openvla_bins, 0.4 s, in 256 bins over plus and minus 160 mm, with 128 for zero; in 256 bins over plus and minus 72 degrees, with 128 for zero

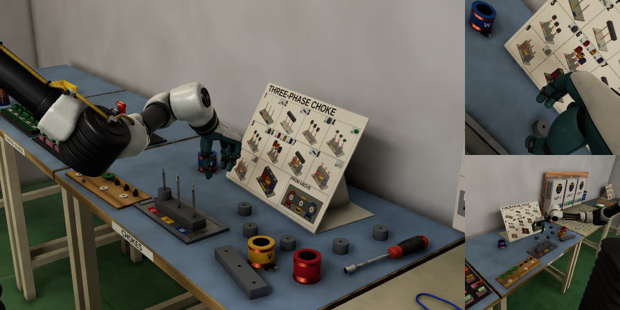R -35 34 1468, 0 93 36, 62 -28 73, 49, tips 15 15 124, 24 79 125, 6 79 125, -10 40 66, -21 39 60. Base. Camera 663, -1 -94 -35

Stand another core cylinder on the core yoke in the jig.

169 164 135 127 128 127 131 128 128 128 128 128 128 128 128 128 128 128 128 128 128 128 128 128 128
